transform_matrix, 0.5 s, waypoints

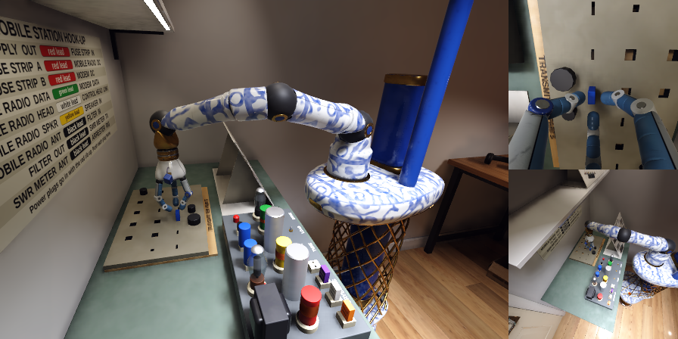R 637 -143 74, -1 13 -99, 71 -69 -9, 26, tips 0 -21 147, 18 10 146, -19 11 146. Base. Camera 756 566 497, -45 -80 -40, -88 48 3
matrix: 0.700 0.714 -0.005 0.637 0.709 -0.694 0.127 -0.143 0.087 -0.092 -0.992 0.074; gripper: 0.026; thumb: 0.000 -0.021 0.147; index: 0.018 0.010 0.146; middle: -0.019 0.011 0.146
base: 0.000 0.000 0.000

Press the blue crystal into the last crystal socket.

matrix: 0.710 0.704 -0.004 0.631 0.698 -0.704 0.127 -0.143 0.087 -0.093 -0.992 0.053; thumb: 0.000 -0.021 0.146; index: 0.018 0.010 0.147
